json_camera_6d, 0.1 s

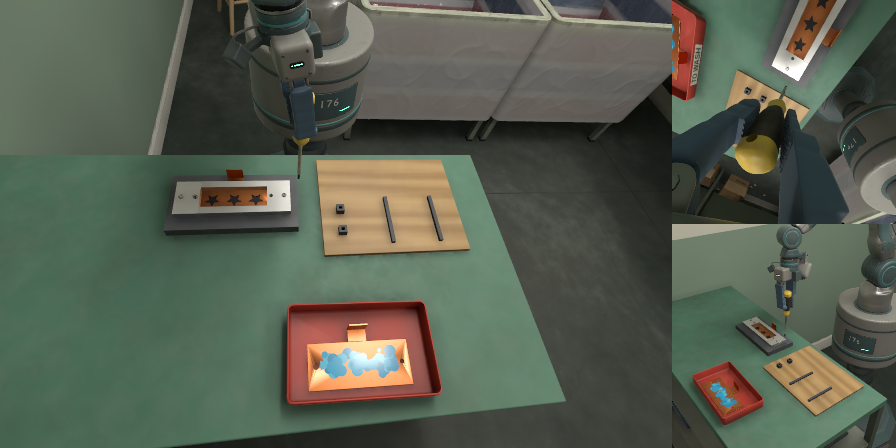R -60 -174 561, 5 55 83, -30 -79 54, 31. Base. Camera 604, 11 -52 -85
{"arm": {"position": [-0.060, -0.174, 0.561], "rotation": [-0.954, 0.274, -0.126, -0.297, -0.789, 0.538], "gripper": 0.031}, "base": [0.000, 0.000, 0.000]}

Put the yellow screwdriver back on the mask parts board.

{"arm": {"position": [-0.010, -0.188, 0.579], "rotation": [-0.952, 0.123, -0.280, -0.262, -0.802, 0.537], "gripper": 0.000}, "base": [0.000, 0.000, 0.000]}
